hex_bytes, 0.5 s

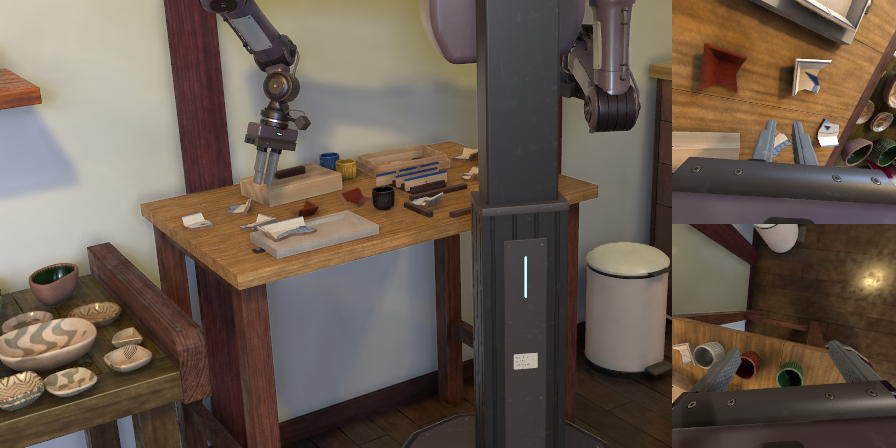R 539 522 2245, -1 97 25, 68 20 -71, 110. L -197 563 2030, -26 95 -17, -71 -31 -63, 19. Base. Camera 653, -2 32 95, 100 6 0

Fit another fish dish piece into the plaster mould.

8008008008008008000006937997FB71D658C03D2B800800800
